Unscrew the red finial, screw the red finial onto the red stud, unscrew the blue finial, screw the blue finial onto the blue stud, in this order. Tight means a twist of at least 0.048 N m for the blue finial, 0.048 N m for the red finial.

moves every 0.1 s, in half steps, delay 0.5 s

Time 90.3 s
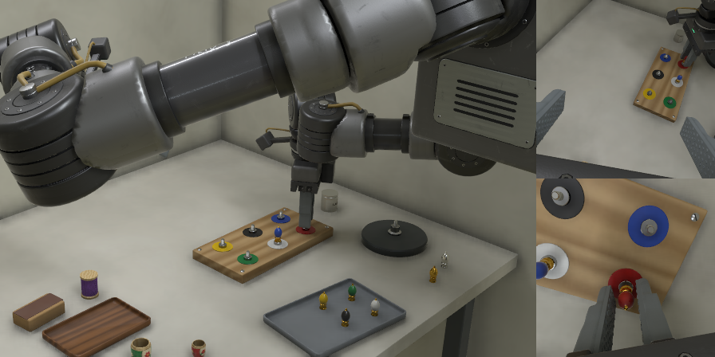C524 R524684609500600500503500600021e585628578 L455625557528561574590511457110e454580447

R500500500500382500500
R500500500500382500500
R500500500499380501500
R501500499499380501500
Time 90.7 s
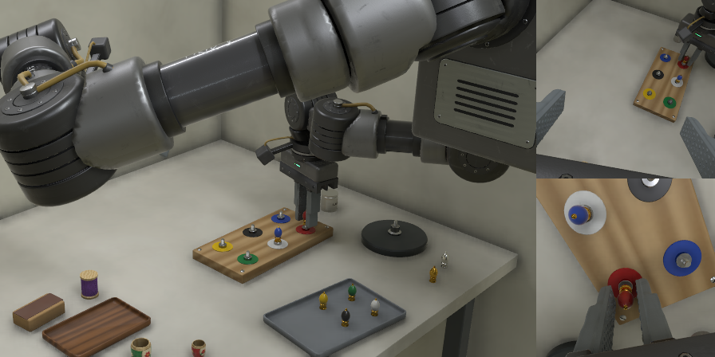C524 R524684609501600500435500576021e589630577 L455625557528561574590511457110e454580447

R501500499500382500500
R500500500500382500500
R500500500500382500500
R500500500500380500500
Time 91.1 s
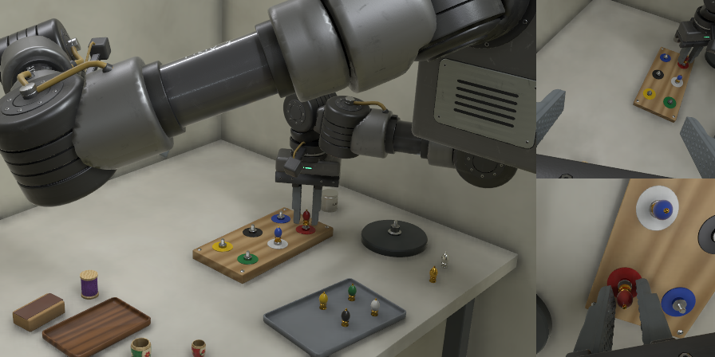C524 R524684609500600501400500492021e593632575 L455625557528561574590511457110e454580447

R500500500500382500500
R500500500500382500500
R500500500500382500500
R500500500500382500500
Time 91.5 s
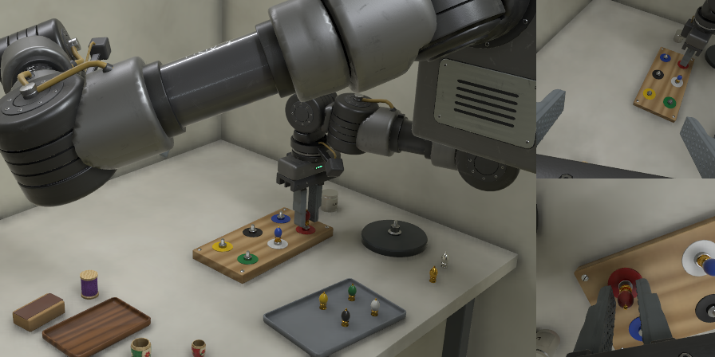C524 R524684609500600500431500428021e594633574 L455625557528561574590511457110e454580447

R500500500500380500500
R500500500500380500500
R500498500500382500500
R500498500500380500500
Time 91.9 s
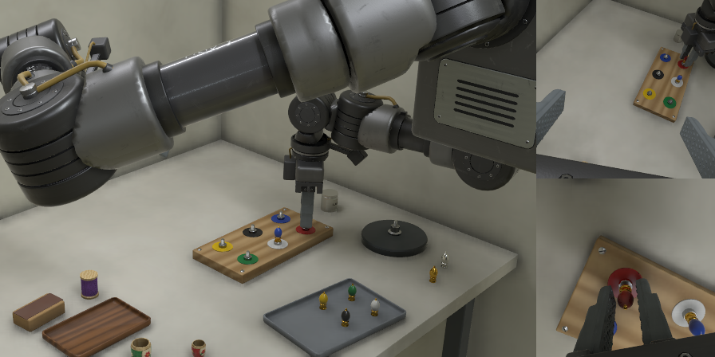C524 R524684609499600500517500401021e592632573 L455625557528561574590511457110e454580447

R500500500500380500500
R500500500500382500500
R500500500500382500500
R500498500500382500500
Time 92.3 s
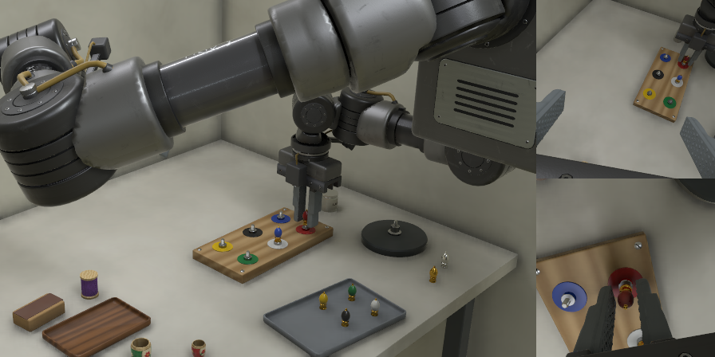C524 R524684609499600500585501447021e590631574 L455625557528561574590511457110e454580447

R500500500500382500500e490492509
R500500500500406500500
R501500499500450500500
hold
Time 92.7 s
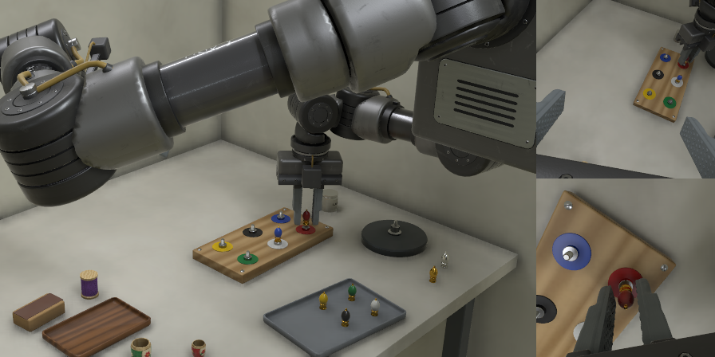C524 R524684609499600500596501528021e586629578 L455625557528561574590511457110e454580447

hold
R500500500499502499492
hold
R500500500500500500500
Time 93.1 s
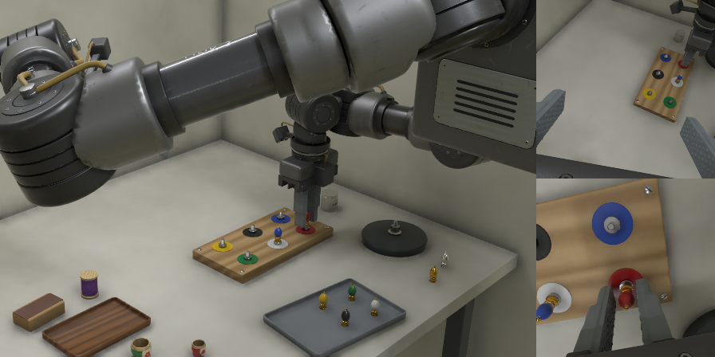C524 R524684609500600500561500579021e584627579 L455625557528561574590511457110e454580447

R500500500501500501493
R500500500
R500500500500500500500
R500500500500524500500
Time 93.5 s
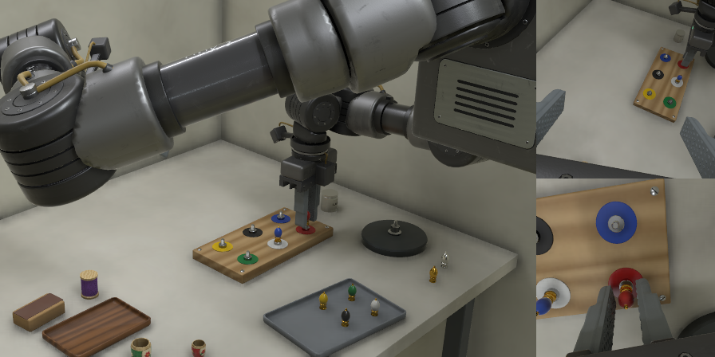C524 R524684609500600499561501580021e584627579 L455625557528561574590511457110e454580447

R500500500500570500495
R500500500500606500500
R500500500500618500500
R500500500500620500500
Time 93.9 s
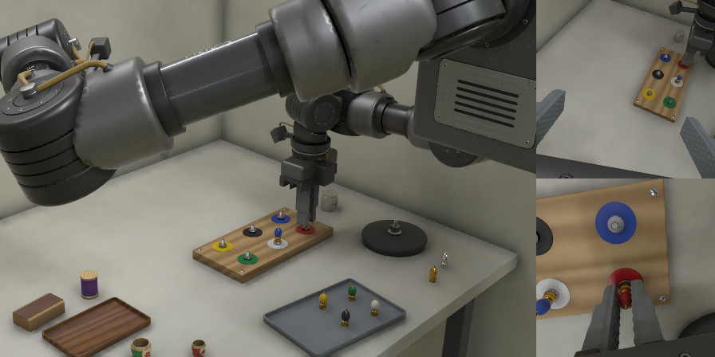C524 R524684609500600500561500580013e584627580 L455625557528561574590511457110e454580447

R500500500500618500500
R500500500500618500500
R500500500500618500500
R500500500500618500500
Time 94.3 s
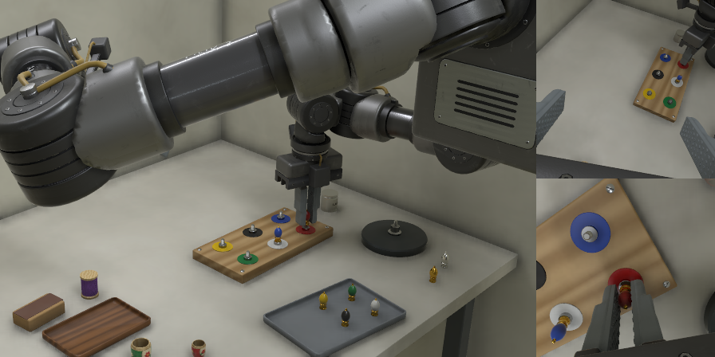C524 R524684609500600500596500530012e587629576 L455625557528561574590511457110e454580447

R500500500500618500500
R500500500500620500500
R500500500499620501500
R500500500499618501500
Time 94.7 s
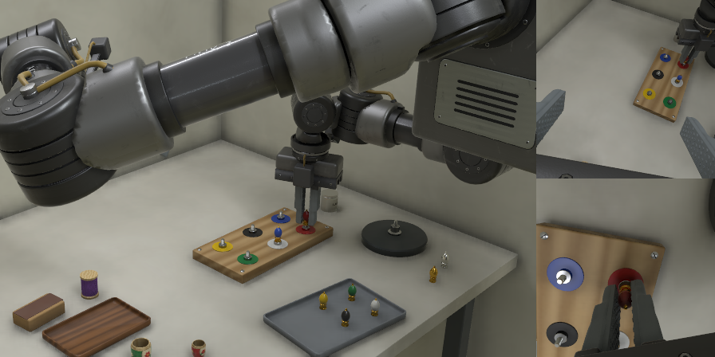C524 R524684609500600500591500458012e590631574 L455625557528561574590511457110e454580447

R500500500500618500500
R500500500500620500500
R500500500500618500500
R500500500500618500500
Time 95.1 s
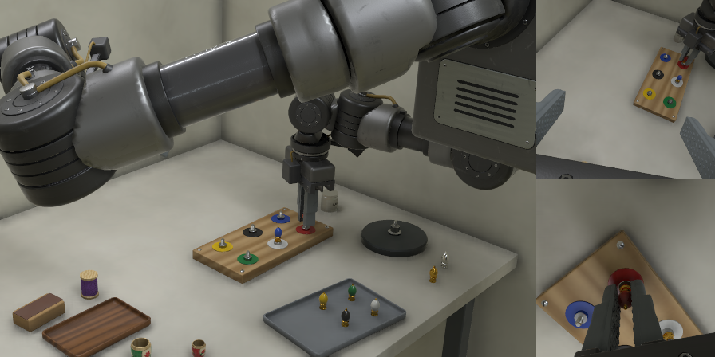C524 R524684609500600500519500402012e593633574 L455625557528561574590511457110e454580447

R500500500500618500500
R500500500500620500500
R500500500500618500500
R500502500500618500500
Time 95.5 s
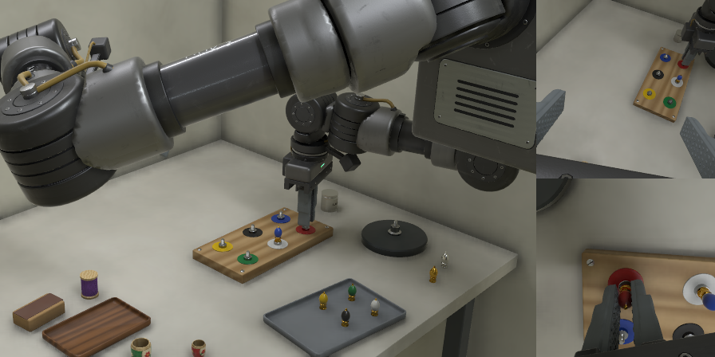C524 R524684609500600500440500420012e594633574 L455625557528561574590511457110e454580447

R500502500500618500500
R500502500500620500500
R500502500500620500500e473486505
R500502500500620500500
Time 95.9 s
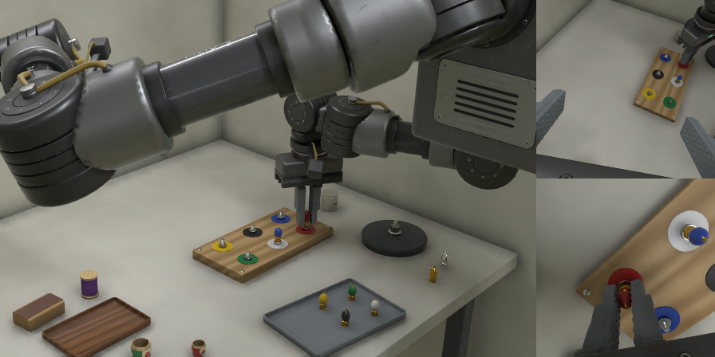C524 R524684609501600500400501491012e592632576 L455625557528561574590511457110e454580447

R500502500500620500500
R500502500500618500500e482490500
R500502500500616500500e489496499
R500502500500594500500
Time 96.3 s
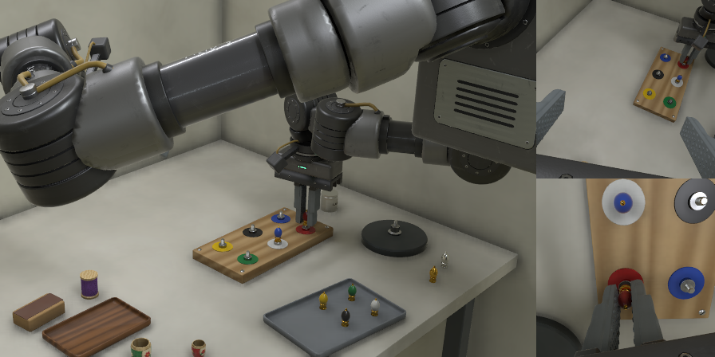C524 R524684609501600500426501568012e588630577 L455625557528561574590511457110e454580447

R500502500500548500500e499500499
R500502500500514500500
hold
hold
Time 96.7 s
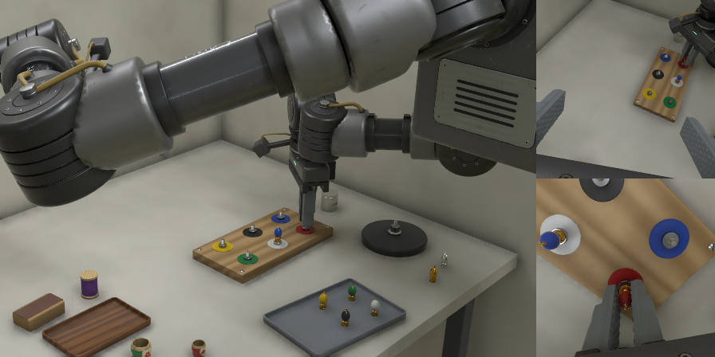C524 R524684609500600499501501600012e584628578 L455625557528561574590511457110e454580447

R500502500500498500510
R500502500500498500509
hold
hold
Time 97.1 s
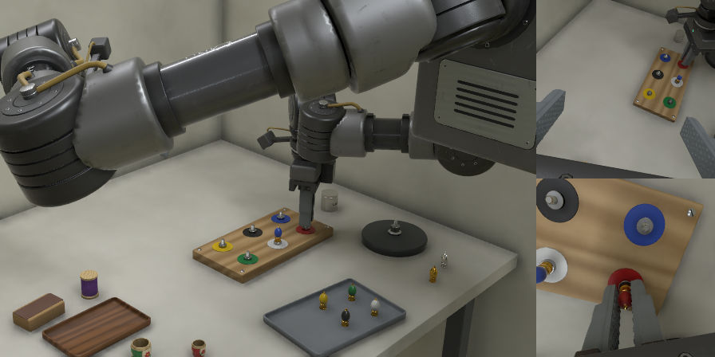C524 R524684609500600499523501597012e584628578 L455624557528561574590511457110e454580447

R500498500500492500500
R501498499500454500500
R501500499500410500500
R501500501500386500500
R500498503501380501500
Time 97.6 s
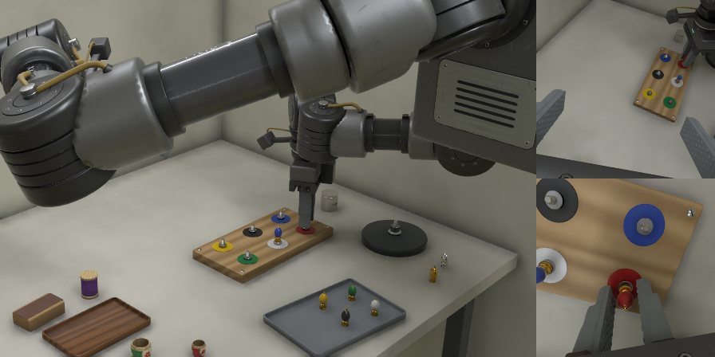C524 R524685609500600499523500597021e584628577 L455625557528561574590511457110e454580447

R501500501501382501500
R500500500500382500500
R500500500500382500500
R500500500499382501500
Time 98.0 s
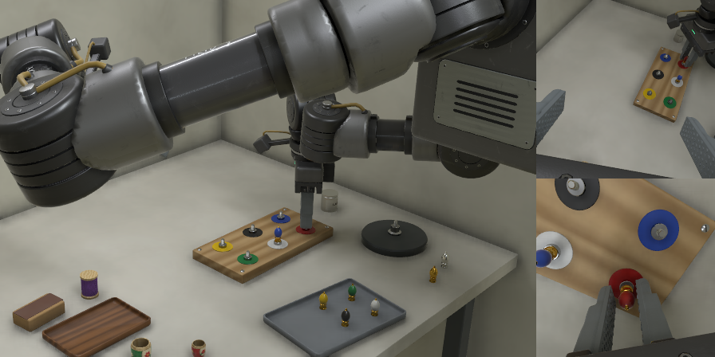C524 R524685609501600499493501600021e586629578 L455625557528561574590511457110e454580447

R500500500499380501500
R500500500500380500500
R501500499500380500500
R500498500500382500500
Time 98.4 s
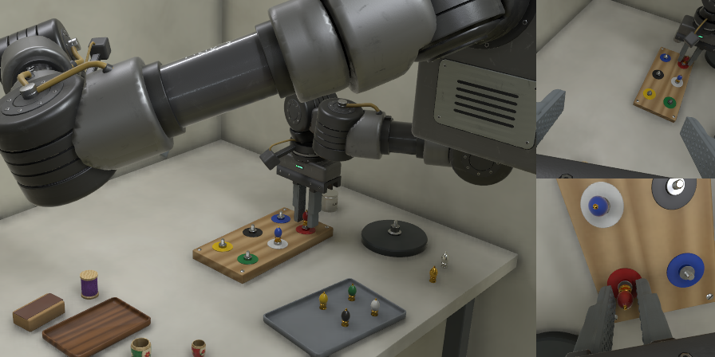C524 R524684609501600501415500553021e591632576 L455625557528561574590511457110e454580447

R500498500500382500500
R500500500500382500500
R500500500500382500500
R500500500500382500500
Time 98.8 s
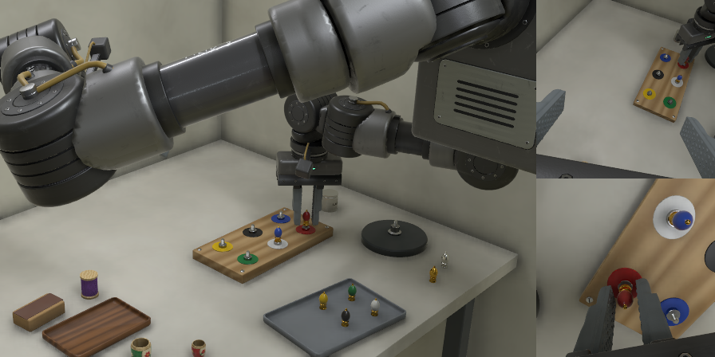C524 R524684609500600501402500482021e593633575 L455625557528561574590511457110e454580447

R500500500500382500500
R500500500500380500500
R500498500500380500500
R500498500500382500500
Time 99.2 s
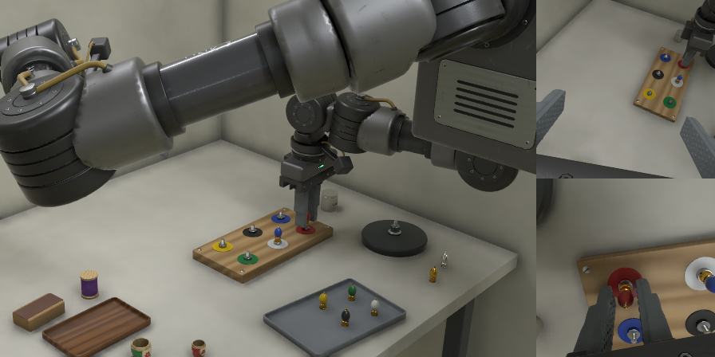C524 R524684609500600501448500415021e593633574 L455625557528561574590511457110e454580447

R500500500500382500500
R500500500500382500500
R501500499500380500500
R500498500500380500500
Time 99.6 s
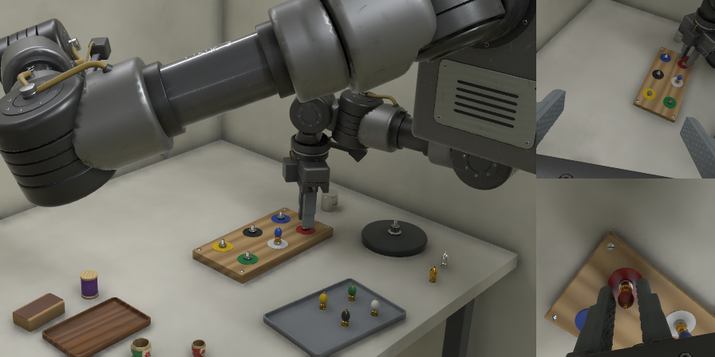C524 R524684609499600500538500408021e591632574 L455625557528561574590511457110e454580447

R500500500500382500500
R500500500500382500500
R500500500500380500500e489490512
R500498500500388500500e494494505
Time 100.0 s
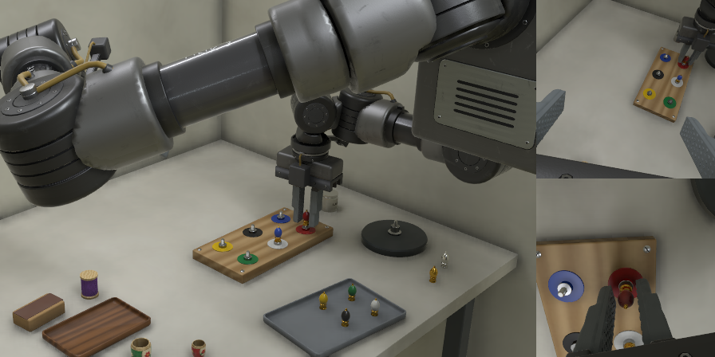C524 R524684609499600500594501466021e588630575 L455625557528561574590511457110e454580447

R501500499500428500500
R500500500500470500500
hold
R500500500500500500492
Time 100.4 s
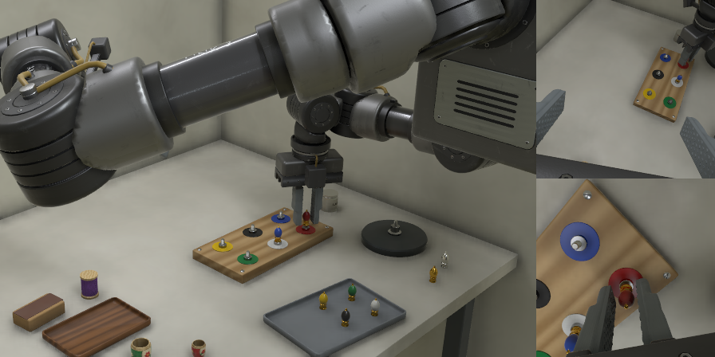C524 R524684609499600500588501547021e585628579 L455625557528561574590511457110e454580447

hold
hold
R500498500500500500492
hold
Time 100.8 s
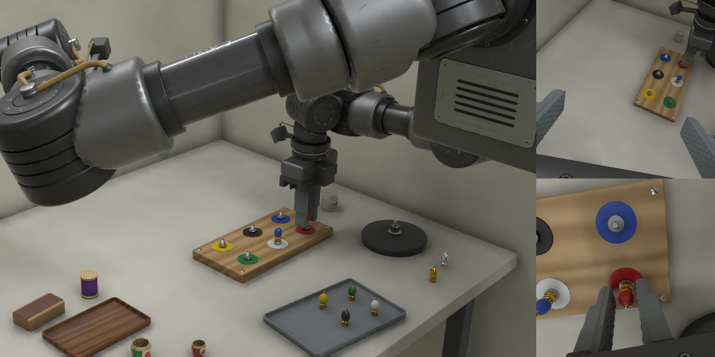C524 R524684609500600500560501580021e584627580 L455625557528561574590511457110e454580447

R500498500500500500495
R500498500500500500495
hold
R500498500500508500500
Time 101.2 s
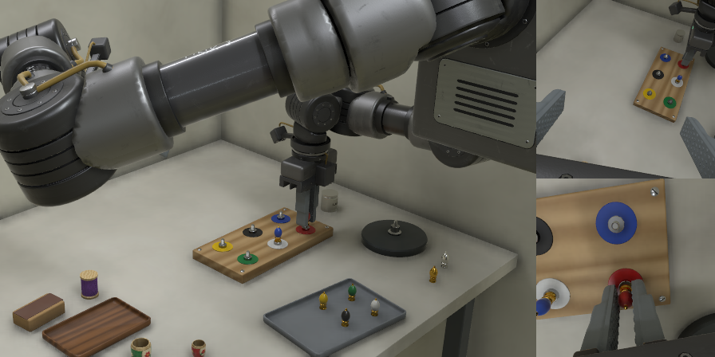C524 R524684609500600500560501580013e584627580 L455625557528561574590511457110e454580447

R500500500500548500500
R500500500500590500500
R500500500500614500500
R500500500500618500500
R500500500500620500500
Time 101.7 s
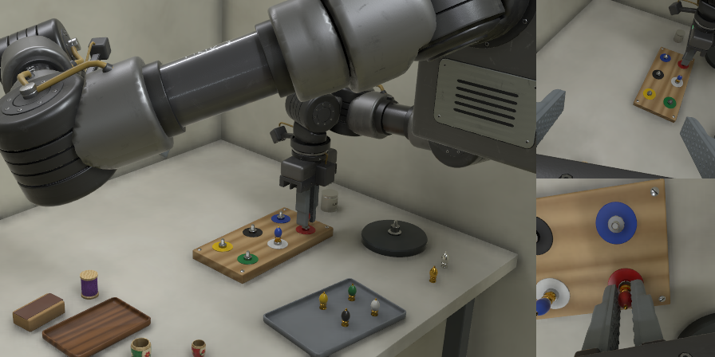C524 R524684609500600499562501579012e584627579 L455625557528561574590511457110e454580447

R500500500500620500500
R500500500500620500500
R500500500500620500500
R500500500500620500500
